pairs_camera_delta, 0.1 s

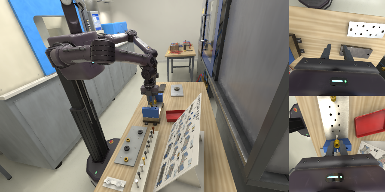R 45 45 908, 10 87 49, 96 3 -26, 17. L 92 -100 1256, 10 87 49, 24 -50 83, 40. Base. Camera 624, -10 -87 -49

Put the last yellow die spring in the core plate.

R: position x=+0 y=+3 z=+1 grip=-17 | L: position x=+0 y=+0 z=+0 | base forward=+0 left=+0 turn_left=+0.0
